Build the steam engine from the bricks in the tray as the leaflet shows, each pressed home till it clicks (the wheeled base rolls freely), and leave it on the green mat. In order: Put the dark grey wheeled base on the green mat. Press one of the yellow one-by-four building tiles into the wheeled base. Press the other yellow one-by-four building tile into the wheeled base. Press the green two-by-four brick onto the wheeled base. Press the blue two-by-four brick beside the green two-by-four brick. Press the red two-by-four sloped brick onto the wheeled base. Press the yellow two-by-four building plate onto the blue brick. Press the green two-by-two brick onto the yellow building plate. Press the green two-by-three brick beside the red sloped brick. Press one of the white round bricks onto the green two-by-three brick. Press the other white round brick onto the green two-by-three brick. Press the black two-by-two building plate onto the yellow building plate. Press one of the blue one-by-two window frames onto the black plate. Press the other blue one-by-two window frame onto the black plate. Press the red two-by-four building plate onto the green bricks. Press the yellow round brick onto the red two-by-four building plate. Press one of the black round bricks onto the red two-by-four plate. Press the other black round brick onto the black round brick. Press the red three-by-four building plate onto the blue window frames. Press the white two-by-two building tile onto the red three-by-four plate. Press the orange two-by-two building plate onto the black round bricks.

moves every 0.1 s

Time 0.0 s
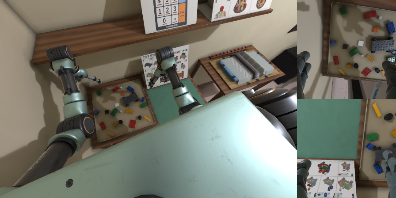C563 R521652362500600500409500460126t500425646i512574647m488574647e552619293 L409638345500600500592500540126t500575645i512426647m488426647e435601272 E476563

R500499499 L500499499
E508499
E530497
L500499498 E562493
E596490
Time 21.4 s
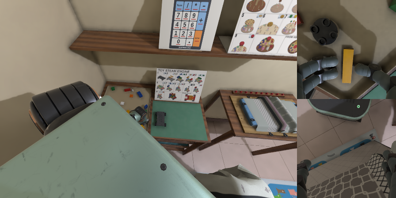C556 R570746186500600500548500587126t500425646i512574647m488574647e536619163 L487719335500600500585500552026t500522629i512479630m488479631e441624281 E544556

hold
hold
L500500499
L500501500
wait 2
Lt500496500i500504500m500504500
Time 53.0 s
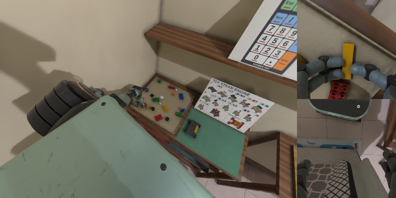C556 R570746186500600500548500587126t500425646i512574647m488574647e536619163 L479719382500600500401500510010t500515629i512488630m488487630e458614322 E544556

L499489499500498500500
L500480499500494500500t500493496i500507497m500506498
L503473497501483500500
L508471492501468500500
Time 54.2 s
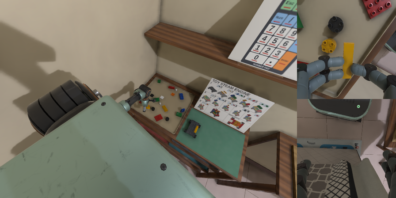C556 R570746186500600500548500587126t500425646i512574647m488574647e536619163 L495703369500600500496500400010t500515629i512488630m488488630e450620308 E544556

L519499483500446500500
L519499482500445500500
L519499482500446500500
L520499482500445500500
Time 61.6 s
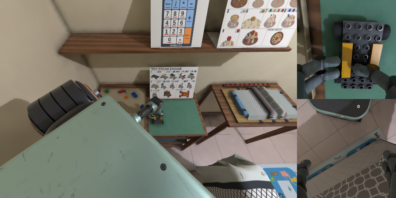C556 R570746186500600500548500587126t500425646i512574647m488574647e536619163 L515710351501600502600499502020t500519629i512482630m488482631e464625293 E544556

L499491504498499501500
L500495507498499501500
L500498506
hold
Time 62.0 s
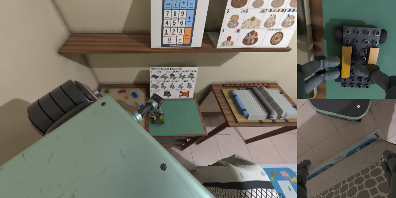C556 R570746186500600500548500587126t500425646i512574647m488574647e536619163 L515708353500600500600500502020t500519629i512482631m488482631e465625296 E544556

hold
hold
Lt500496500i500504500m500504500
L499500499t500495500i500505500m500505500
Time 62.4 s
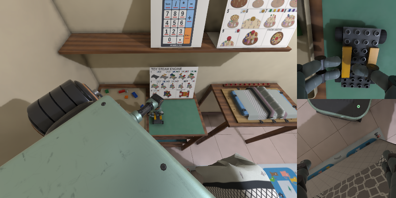C556 R570746186500600500548500587126t500425646i512574647m488574647e536619163 L515708353500600500600500502017t500517629i512484631m488483631e465625296 E544556

Li500505500m500505500
Lt500497500i500505500m500505500
Lt500497501i500505500m500505500
Li500505500m500505500
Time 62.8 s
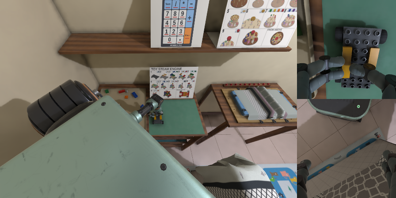C556 R570746186500600500548500587126t500425646i512574647m488574647e536619163 L515708353500600500600500502006t500513630i512490631m488490631e465625296 E544556

Lt500496500i500505500m500505500
Lt500496500i500505500m500505500
Lt500496500i500504500m500504500
Lt500496500m500503500
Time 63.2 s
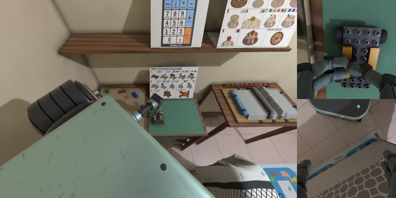C556 R570746186500600500548500587126t500425646i512574647m488574647e536619163 L515708353500600500600500502000t500508630i512495631m488495631e465625296 E544556

Lt500499499i500502499m500502499
L499503500t500494496i500506497m500506497
L499506500t500489492i500510494m500510494
L499507500t500486489i500512492m500512492
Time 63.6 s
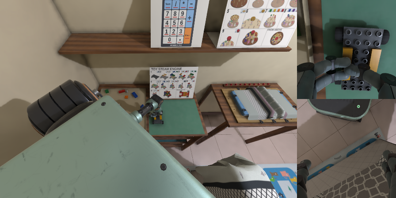C556 R570746186500600500548500587126t500425646i512574647m488574647e536619163 L515710353500600500600500502000t500504627i512499629m488499629e465625296 E544556

L500506500t500492495i500506496m500507496
L500506499t500497499i500502500m500502499
L500507498t500500501i500499501m500499500
L499509499t500494496i500504498m500504498
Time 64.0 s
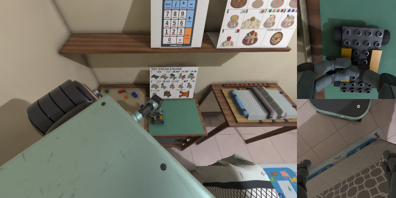C556 R570746186500600500548500587126t500425646i512574647m488574647e536619164 L515711354500600501600500502000t500504627i512499628m488499628e467625297 E544556

L498510499t500489492i500509495m500509495
Lt500488492i500510495m500510495
Lt500489494
L499504499t500490495i500508497m500508497
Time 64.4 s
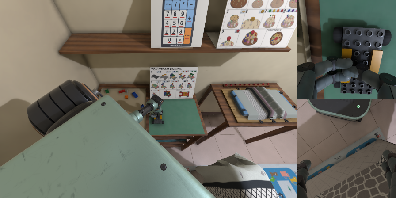C556 R570746187500600500548500587126t500425646i512574647m488574647e537619164 L515711354500600501600500502000t500502625i512500626m488500626e467625298 E544556

L499498499
L499493499
L499488499t500494496i500505498m500505498
L499489500t500497498i500502499m500502499
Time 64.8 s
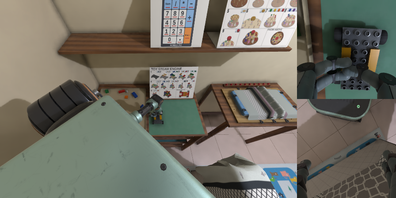C556 R569746186500600500548500587126t500425646i512574647m488574647e536619163 L515708353500600500600500502000t500502627i512500628m488499628e465625296 E544556

Lt500497499i500502499m500502499
Lt500495497i500503498m500503498
Li500504498m500504498
Lt500495497
Lt500496497i500503498m500503498
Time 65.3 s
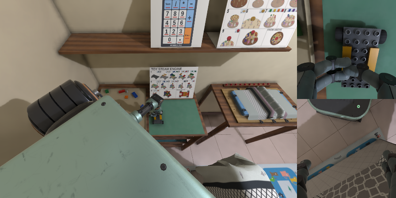C556 R570746186500600500548500587126t500425646i512574647m488574647e536619163 L515708353500600500600500502000t500503627i512499629m488499629e465625296 E544556

Lt500499499i500501499m500501499
Lt500501500i500499500m500499500
Lt500502501i500498501m500498501
Lt500503501i500498501m500498501
hold
Lt500501500
hold
L499494499
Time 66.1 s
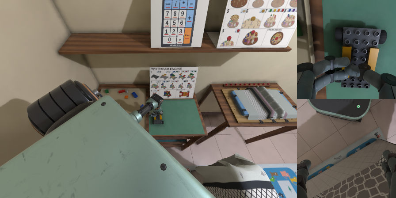C556 R570746186500600500548500587126t500425646i512574647m488574647e536619163 L515708353500600500600500502000t500506628i512497630m488496630e465625296 E544556

L499484499
L499481499
hold
Lm500501500
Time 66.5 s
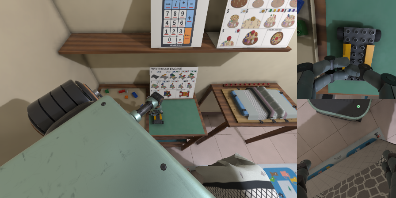C556 R570746186500600500548500587126t500425646i512574647m488574647e536619163 L515702353500600500600500502000t500506628i512497630m488496630e463625295 E544556

L500499500
L500499500
Li500501500
Li500500501
Lt500504504i500493506m500493506
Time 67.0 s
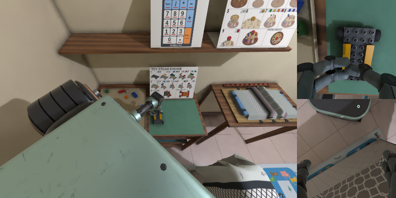C556 R570746186500600500548500587126t500425646i512574647m488574647e536619163 L515702353500600500600500502000t500506628i512497630m488497630e463625295 E544556

Lt500527519i500471518m500471518
Lt500549521i500453519m500456520
Lt500559511i500446511m500450512
Lt500541500i500458500m500457500
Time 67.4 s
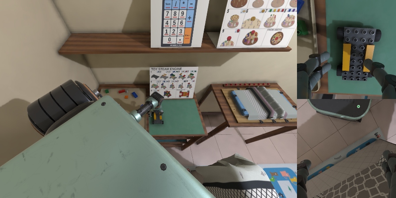C556 R570746186500600500548500587126t500425646i512574647m488574647e536619163 L515702353500600500600500502081t500552650i512452651m488455651e463625295 E544556

Li500475495m500472495
Lt500509497i500488496m500485496
hold
hold
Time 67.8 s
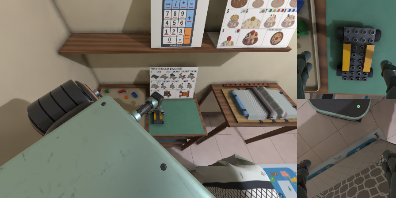C556 R570746186500600500548500587126t500425646i512574647m488574647e536619163 L515702353500600500600500502126t500573646i512428647m488428647e463625295 E544556

L490496501500498500500t500497500i500504500m500504500
L477494503500496500500t500489500i500512500m500512500
L461494506500494500500t500489500i500512500
L449495509500491500500t500491499i500511499m500510499
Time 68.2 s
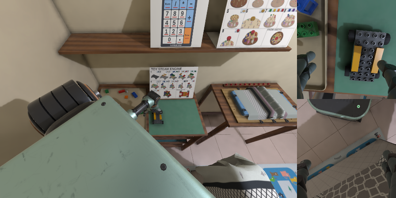C556 R569746186500600500548500587126t500425646i512574647m488574647e536619163 L506701354500600500600500507111t500565646i512438647m488437647e455625296 E544556

L442496510500488500500t500493499i500511499m500510499
L440497510500486500500t500494500i500511500m500511500
L441498509500485499500t500494500i500511500m500512500
L441499509500484500500t500493500i500506500m500505500
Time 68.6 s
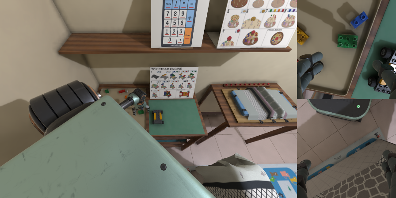C556 R570746186500600500548500587126t500425646i512574647m488574647e537619163 L483700358500600500597500526090t500557646i512451647m488450647e434619300 E544556

L439499510500483500500t500492500i500504500m500505500
L441499510500483500500t500492500i500502500m500503500
L441499510500484500500t500497500i500507500m500506500
L441499509500484500500t500501500i500501500m500502500
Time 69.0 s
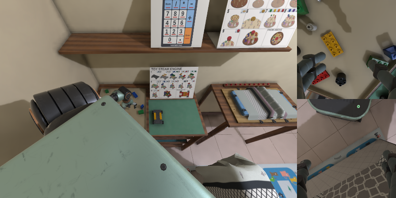C556 R570746186500600500548500587126t500425646i512574647m488574647e537619163 L458700363500600500588500548076t500548646i512456646m488455647e415606305 E544556

L441499509500485500500t500498500
L442499509500486500500t500490500i500506500m500507500
L444499509500488500500t500497500i500499500m500499500
L451499508500490500500
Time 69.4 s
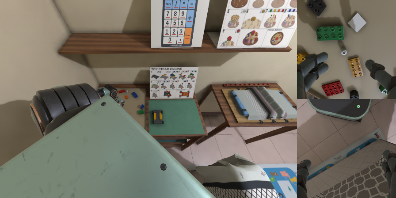C556 R570746186500600500548500587126t500425646i512574647m488574647e537619163 L435700367500600500576500565067t500543646i512459647m488459647e405593310 E544556

L460499506500493500500
L470499505500496500500
L484499502500498501500
hold
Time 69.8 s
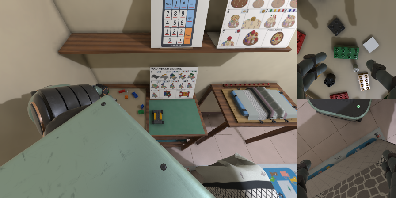C556 R570746186501600500548500587126t500425646i512574647m488574647e537619163 L422700369500600500571500570073t500546646i512456646m488455647e402589312 E544556

hold
hold
hold
hold
L502499499
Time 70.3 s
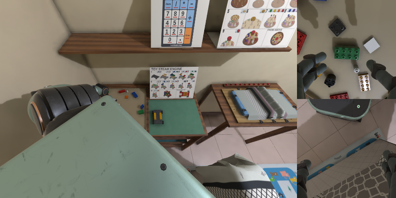C556 R570746186500600500548500587126t500425646i512574647m488574647e537619163 L421700369500600500571500570073t500546646i512456646m488455647e402589312 E544556

hold
hold
hold
L500507500
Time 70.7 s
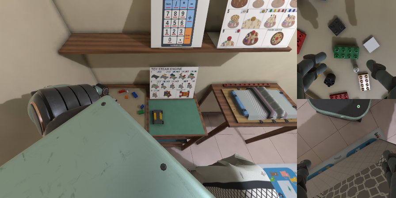C556 R570746186500600500548500587126t500425646i512574647m488574647e537619163 L422700369500600500571500570073t500546646i512456646m488455647e402589312 E544556

L500516500
L501524499
L501526499
L501522499
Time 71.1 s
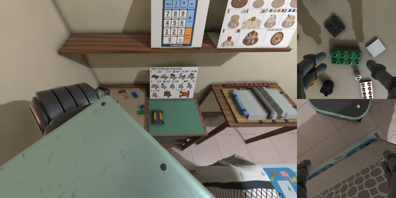C556 R570746186500600500548500587126t500425646i512574647m488574647e537619163 L422708369500600499571500570073t500546646i512456646m488455647e409598310 E544556

L501516499
L500508499501501500500
hold
L500499499500500500500
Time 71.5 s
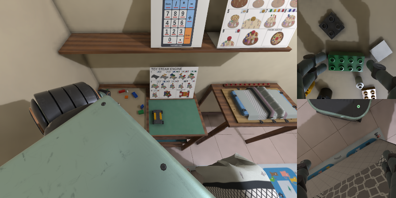C556 R570746186500600500548500587126t500425646i512574647m488574647e537619163 L422713369500600500572500570073t500546646i512456646m488455647e413602310 E544556

hold
hold
Lt500497500i500504500m500504500
Lt500489500i500512500m500512500
Li500512500m500512500
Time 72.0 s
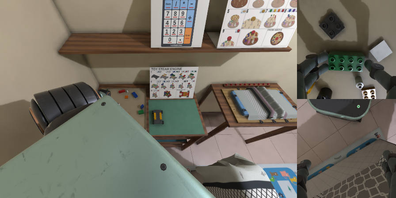C556 R570746186500600500548500587126t500425646i512574647m488574647e537619163 L422713369500600500571500570061t500540646i512462647m488462647e413602310 E544556

Li500505500m500506500
Lt500491498i500506499m500506499
Lt500479495i500514497m500514497
L500497500t500471491i500521495m500521495
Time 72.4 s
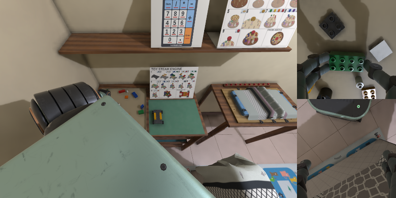C556 R570746186500600500548500587126t500425646i512574647m488574647e537619163 L422713369500600500571500570058t500538645i512463646m488463647e413602310 E544556

L500488500500501500500t500473492
L504477499500503500500t500471492i500524495m500524495
L520471496500511500500
L537472493500520500500
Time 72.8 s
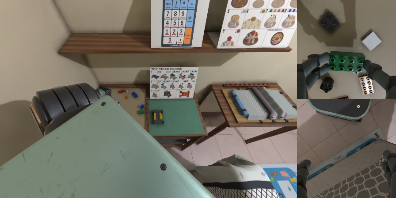C556 R570746186501600500548500587126t500425646i512574647m488574647e537619163 L427704368500600500578500562058t500537645i512463646m488463647e407596310 E544556

L549479492500527500500
L554485491500532500500
L555491491500535500500
L553494491500537500500
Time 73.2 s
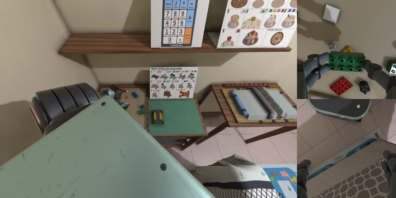C556 R570746186500600500548500587126t500425646i512574647m488574647e537619163 L448699365499600500598500521058t500537645i512463646m488463647e408599308 E544556

L551496492499538499500
L551496492499539499500
L550497492500539500500
L550498491500540500500
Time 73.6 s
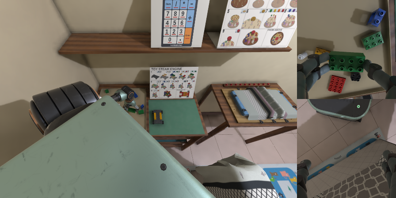C556 R570746186500600500548500587126t500425646i512574647m488574647e537619163 L469698361500600500594500466058t500537645i512463646m488463647e420610304 E544556

L549498491500540500500
L550498491500540500500
L551499491500540500500
L551500491500538500500
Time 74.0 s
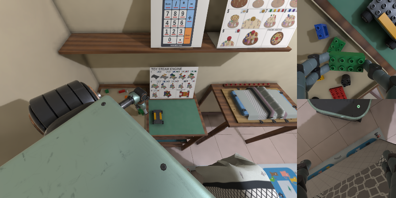C556 R570746186500600500548500587126t500425646i512574647m488574647e536619163 L490698358500600500561500421058t500537645i512463646m488463647e437620300 E544556

L552499491500536500500
L552499491500535499500
L551499492500531499500
L548499492500526500500
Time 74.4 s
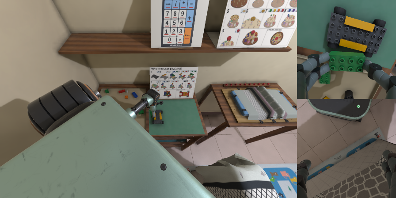C556 R570746186500600500548500587126t500425646i512574647m488574647e536619163 L508698355500600500523500403058t500537645i512463646m488463647e456625297 E544556

L539499493500519500500
L529499494500513500500
L514499497
L505499499
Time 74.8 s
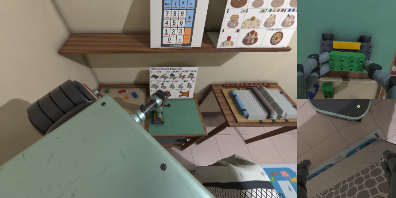C556 R569746186500600500548500587126t500425646i512574647m488574647e536619163 L521698353500600499503499400058t500537645i512463646m488463647e468625296 E544556

hold
hold
hold
hold
L498499499
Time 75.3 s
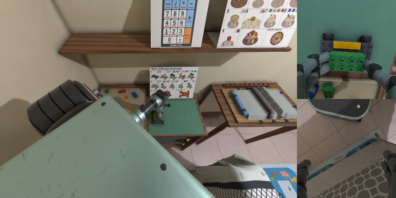C556 R570746186500600500548500587126t500425646i512574647m488574647e536619163 L521698353500600500503500400058t500537645i512463646m488463647e468625296 E544556

L497499500
hold
hold
hold
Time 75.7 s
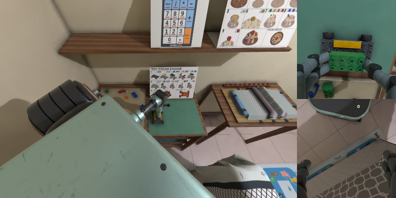C556 R570746186500600500548500587126t500425646i512574647m488574647e536619163 L520697353500600500503500400058t500537645i512463646m488463647e468625296 E544556

L500507499502501499500
L499513499
L499515498502501499500
L499512500
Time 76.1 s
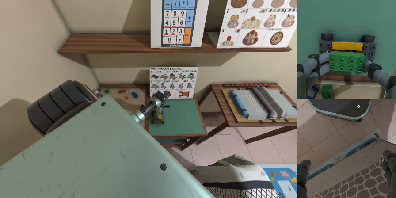C556 R570746186500600500548500587126t500425646i512574647m488574647e536619163 L520702353501600502502502400058t500537645i512463646m488463647e468625295 E544556

hold
L499502500
hold
hold
L499500499500499500500
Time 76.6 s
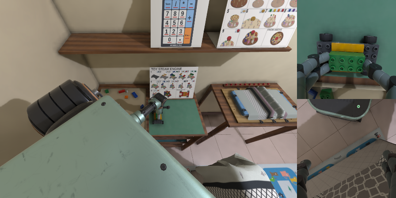C556 R570746186500600500548500587126t500425646i512574647m488574647e536619163 L520704353501600502502502400058t500537645i512463646m488463647e468625295 E544556

L499501499
L499502499
L500503499
L500503499
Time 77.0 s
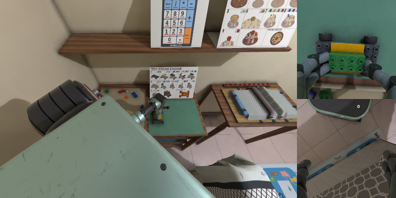C556 R570746186500600500548500587126t500425646i512574647m488574647e536619163 L520705353501600502503502400058t500537645i512463646m488463647e468625295 E544556

L499503499
L499505499
L499506499
L499508499
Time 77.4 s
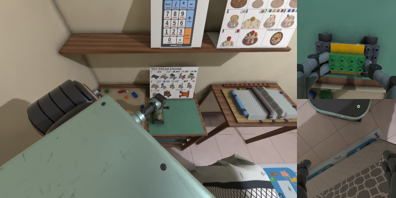C556 R570746186500600500548500587126t500425646i512574647m488574647e536619164 L521705354501600502503502400057t500537645i512463646m488463646e469625296 E544556

L499509499
L499510499
L499512499
L499513498
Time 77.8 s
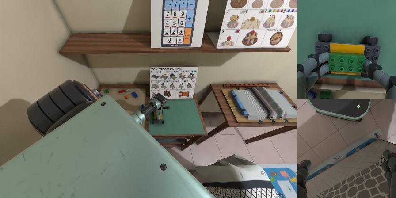C556 R570746187500600500548500587126t500425646i512574647m488574647e537619164 L521706354501600503503503400057t500537645i512463646m488463646e470625297 E544556

L499512498
L499514497
L499515497
hold
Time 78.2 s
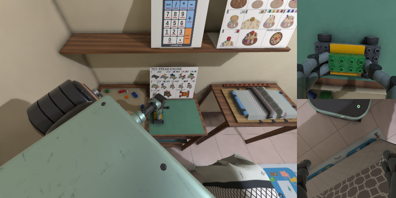C556 R570746187501600500548500587126t500425646i512574647m488574647e537619165 L521706355502600503503503400057t500537645i512463646m488463646e470625298 E544556

hold
hold
L499507499t500478495i500518497m500518497
L499500500500500500500t500492499i500506499m500506499
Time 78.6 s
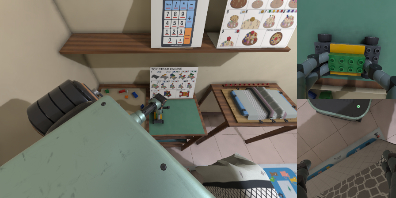C556 R570746187501600500548500587126t500425646i512574647m488574647e537619164 L521706355502600503503503400058t500537645i512463646m488463646e470625297 E544556

L499499501t500501500i500499500m500499500
Lt500502500i500498500m500498500
L500499499t500503500i500497500m500497500
L500496499t500503500i500496500m500496500
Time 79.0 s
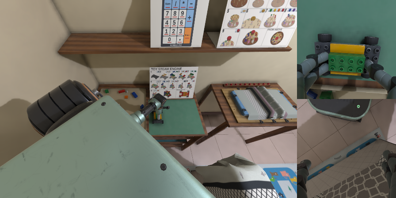C556 R570746186500600500548500587126t500425646i512574647m488574647e536619163 L520706354501600503503503400063t500540645i512460646m488460646e468625295 E544556

L499486499t500506500i500494500m500494500
L498475501500499500500i500496500m500496500
L495461505500496500500t500503501
L489452511499493500500
